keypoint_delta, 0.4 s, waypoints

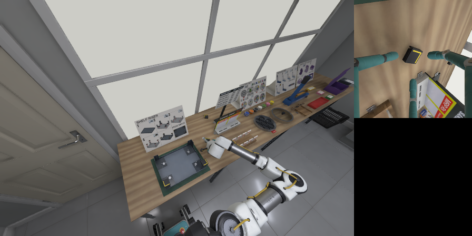R 270 910 521, 9 75 65, 17 -66 73, 66, tips 0 -40 199, 34 19 199, -34 20 199. Base. Camera 966, 0 75 66, 100 0 0

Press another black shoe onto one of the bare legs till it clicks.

R508490552490518420494566449t500501500i500500500m500500500 B500500500
